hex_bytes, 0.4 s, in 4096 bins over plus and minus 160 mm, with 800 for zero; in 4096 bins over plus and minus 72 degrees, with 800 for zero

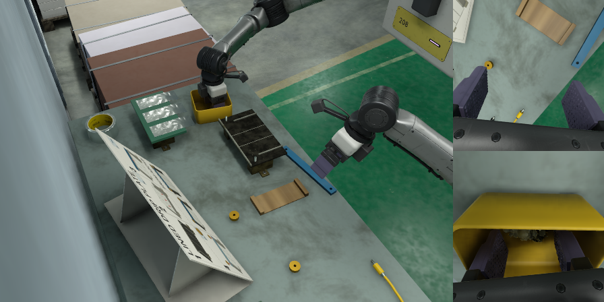R -55 920 1084, -1 100 0, 43 0 -90, 59. L 228 725 655, -39 92 4, 64 25 73, 94. Base. Camera 1806, -1 72 69, 100 1 0

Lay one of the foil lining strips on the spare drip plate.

7E38155478057E17B55FF800800800800800800000800800800
